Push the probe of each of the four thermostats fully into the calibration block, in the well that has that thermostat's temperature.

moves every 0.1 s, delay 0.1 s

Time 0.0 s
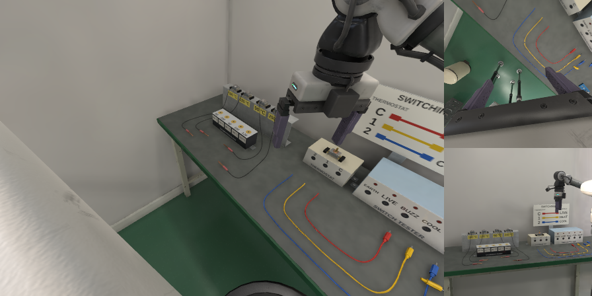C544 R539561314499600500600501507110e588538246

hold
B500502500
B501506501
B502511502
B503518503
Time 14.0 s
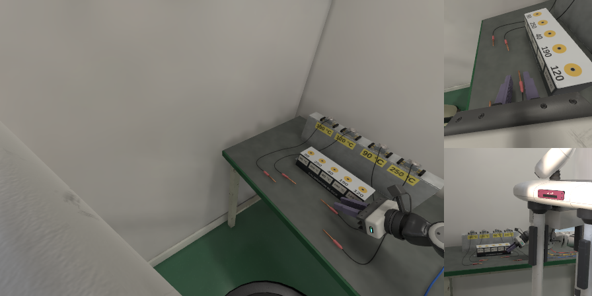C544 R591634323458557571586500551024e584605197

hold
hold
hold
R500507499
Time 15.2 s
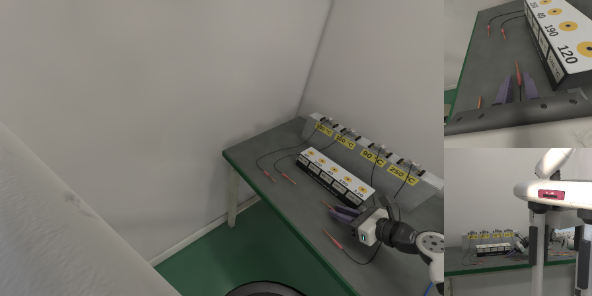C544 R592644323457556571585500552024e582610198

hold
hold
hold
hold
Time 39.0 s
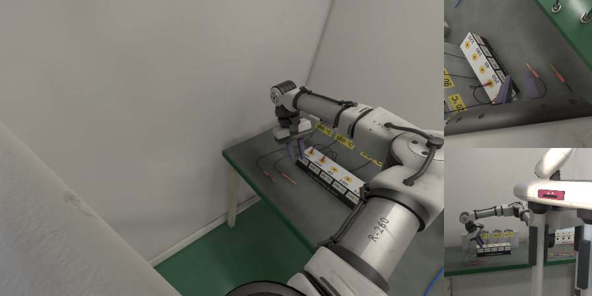C544 R566619357534586462406529483024e577556294

R493514501486487503500e481497520
R493514501486487503500e480500521
R493515500485487502500e482506520
R494515500485487502500e481507520
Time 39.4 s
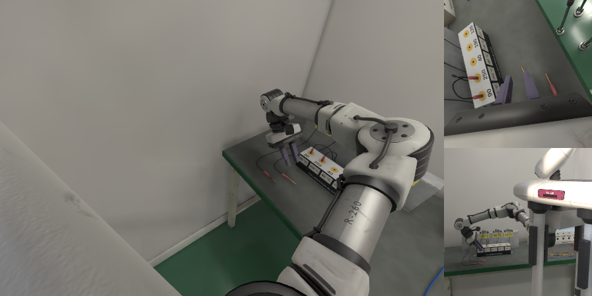C544 R563625358538579452410519461024e570555303

R495515501485488502500e480507519
R496515501486488503500e482508517
R497513501488489502500e487512514
R498511500490491502500
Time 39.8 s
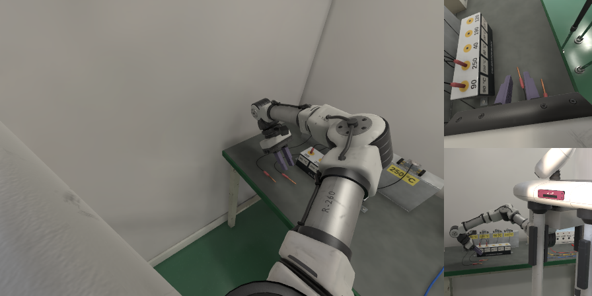C544 R561630358544570443418506443024e562558310

R498510501494495501500
R500508500497497500500
R500506500
hold
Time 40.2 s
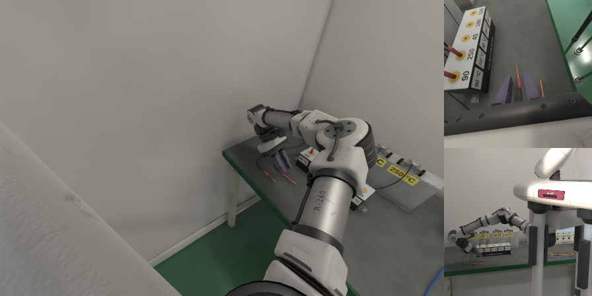C544 R560634358547566441422500437024e559563313

hold
R500500500
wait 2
R502508501
R503515501
R503518501
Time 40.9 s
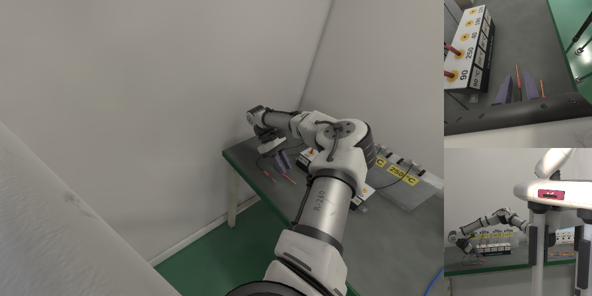C544 R561635359547566441422500437024e559564314

R502515500
R500511500
R500508500
R500505500
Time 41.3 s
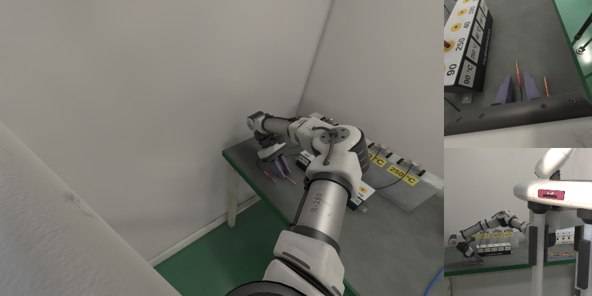C544 R561642359547566441422500438024e559568315

R500503500e498498501
hold
R500503500500500501476
hold
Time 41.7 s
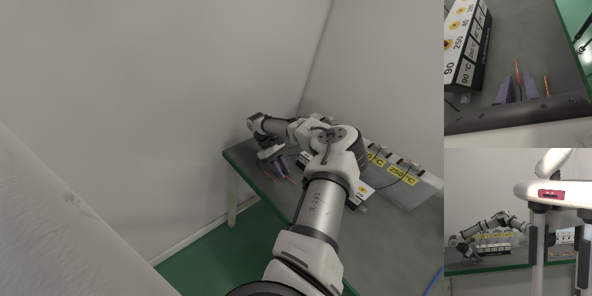C544 R561642359548565441422501437024e559568315

hold
hold
hold
hold
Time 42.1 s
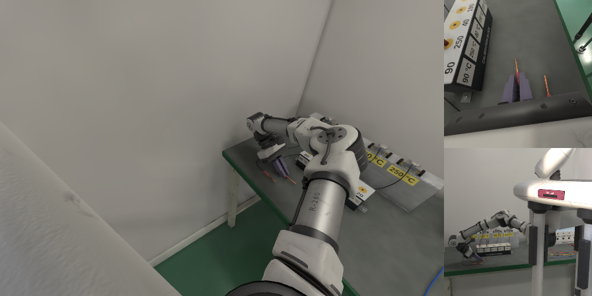C544 R562642359548566441422501437008e559568315

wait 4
R500492498502501500500
R499481497505504499500
R500470497510508498500
R500465498513511498500e512470483
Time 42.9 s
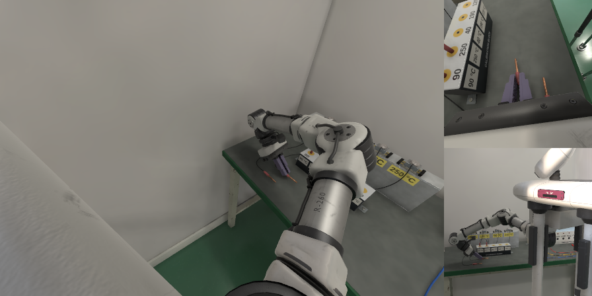C544 R561638358546568443420504440007e560565313

R503464501515512498500e512468480
R506465504516512498500e510471481
R509468508516513498500e509476482
R513470512516513497500e507480484
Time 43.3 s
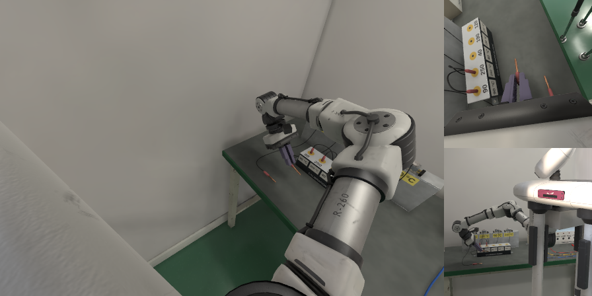C544 R563623359540578452412518456007e565553306

R516473516516512497500e505483487
R518475517516512497500e504485488
R520477518516512498500e504488489
R522478518517512498500e505490489
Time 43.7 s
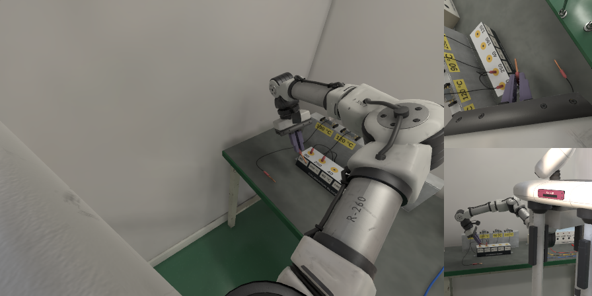C544 R569613365536586464407530478007e567546301

R524480518517512497500e507494489
R525481516516512497500e510500489
R527482513516512497500e512501487
R529483510516512497500e514502485
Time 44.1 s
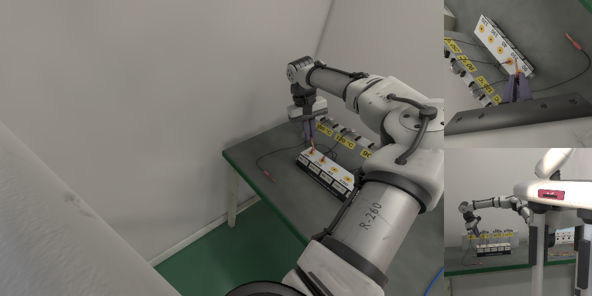C544 R579604372534591478406535502007e570543296

R531484503517513497500e521506478
R531487496517513498500e526510471
R531491487517512498500e528508464
R529493481516512498500e527509460
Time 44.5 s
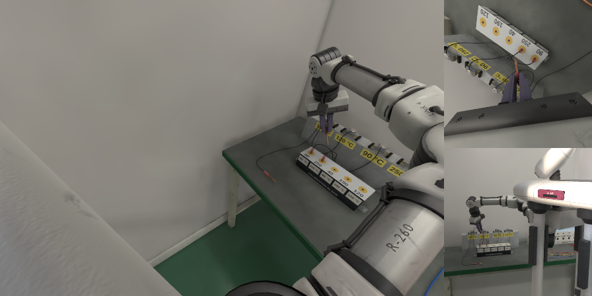C544 R591598372535593494410535527007e578546288

R525496476516512497500e525506455
R522498474516512498500e524510454
R520500471516512498500e523515452
R519502470516512498500
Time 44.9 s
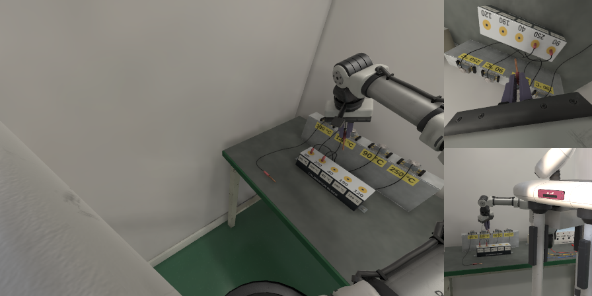C544 R601597362539592509418530549007e588549270

R516505469516512497500
R513506468516513498500
R510509467516513498500
R507511468516512498500e505511452
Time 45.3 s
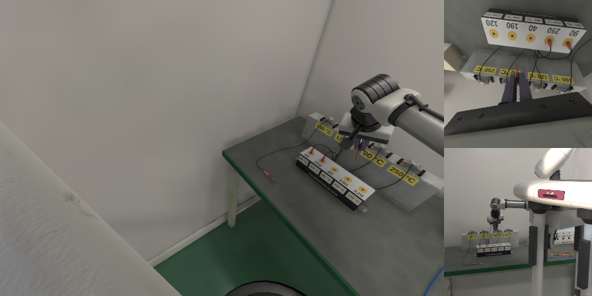C544 R608599349545586522430520568007e595554250

R503515469516512497500e502510455
R499517471516512498500
R496519477513510498500
R496518483510507499500
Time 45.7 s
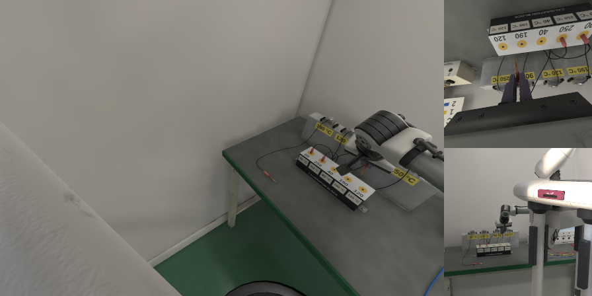C544 R609606337553578532443505582007e596559231

R496516490505504500500
R497513495502502500500
R499508498
hold
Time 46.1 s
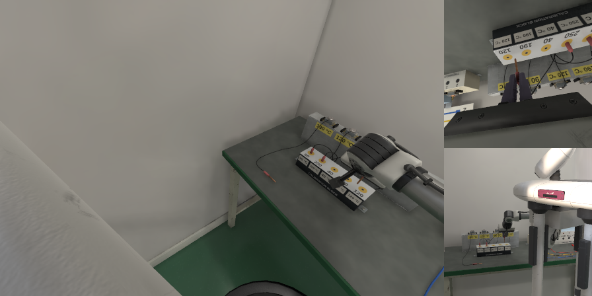C544 R607612333556576534447500585007e596565225

hold
R500501500
hold
hold
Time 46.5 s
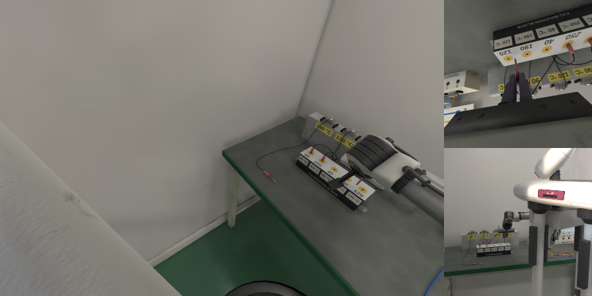C544 R607612333556576534447500585007e596565225

hold
R510501496e498497494
R518503493500500499500
R517504493
R507504497
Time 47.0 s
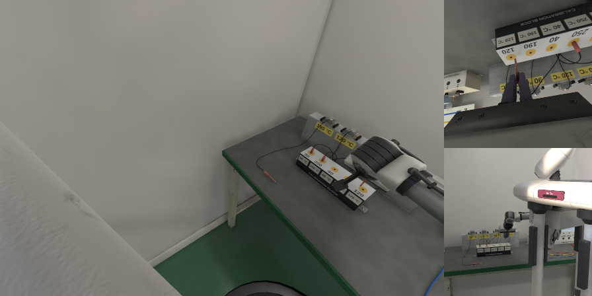C544 R611613332556575534447500585007e596565223

R502504499
R500505500
R500505500
R499505501
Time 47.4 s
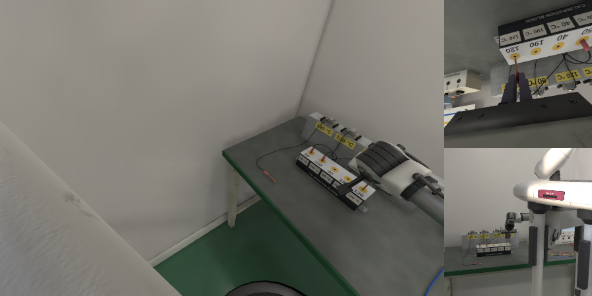C544 R613614331556575534447501585007e596566222

R499506501
R500506500
R500504500
hold
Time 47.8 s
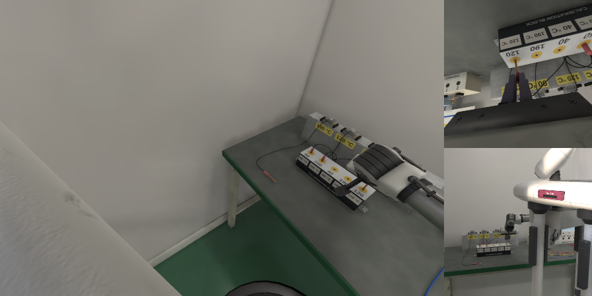C544 R613617331556575534447501585007e596568222

hold
hold
R500500500
hold
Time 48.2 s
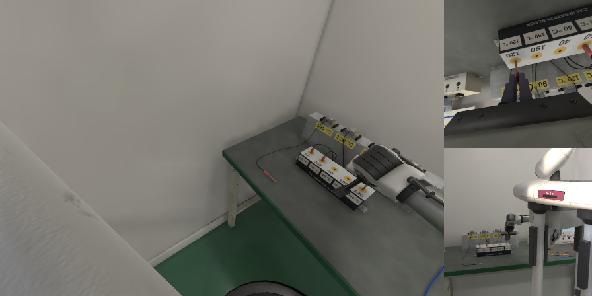C544 R613617331556575534447501585007e596568222

R500503500
R500508500
R500512500
R500513500
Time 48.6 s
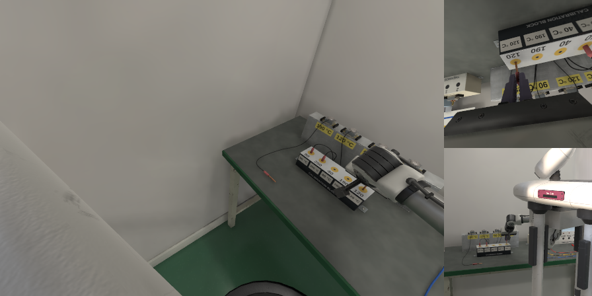C544 R613619331556575534447501585007e596569222

R499514500e501505500
R499514500e501504501
R499515500
R500513501
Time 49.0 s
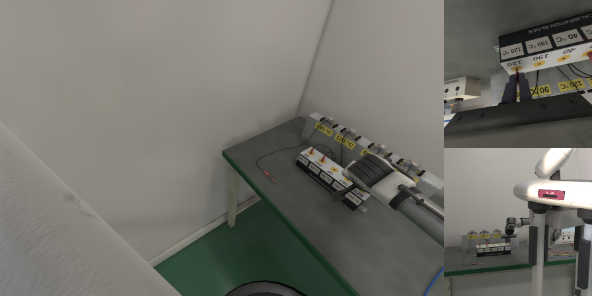C544 R613624331557574535447501585007e597571222

R500511500
R500509500
R500510500
R500510500
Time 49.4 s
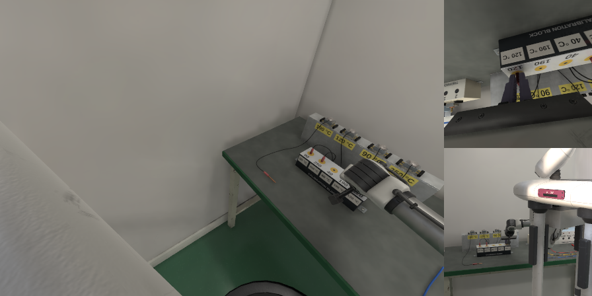C544 R613626331558574535447501585008e597574223

hold
hold
hold
R500504500
R500501500498500502517
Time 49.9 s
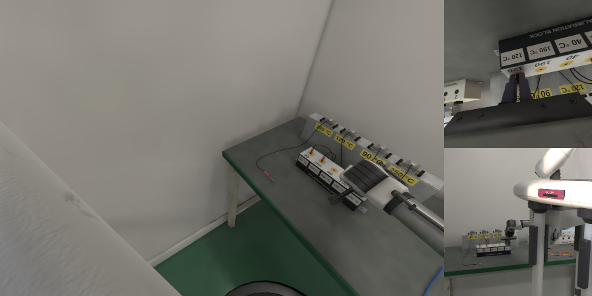C544 R613627331558574535447501585007e597574223

R500500500
hold
hold
hold
